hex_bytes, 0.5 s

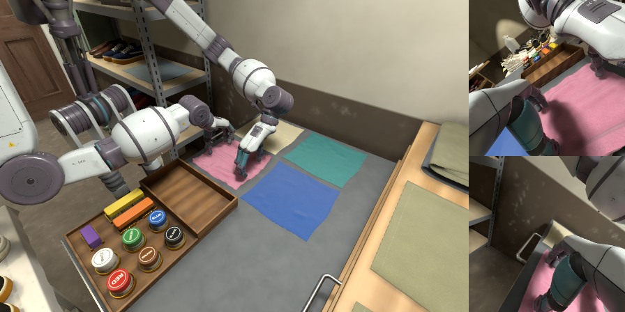R -76 578 768, 1 100 1, 67 -2 74, 80, tips 22 8 153, 30 108 155, 6 108 155. L 51 574 637, 1 100 -2, 67 1 74, 80, tips 21 -8 153, 29 -108 155, 6 -108 154. Base. Camera 606, -1 64 77, 100 2 0

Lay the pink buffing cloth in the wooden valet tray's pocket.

7FB7EE8218008008006538038328008007BE8007FF7B78007F97F581C8008008006767FE7BD8008018418017FF840800800800800
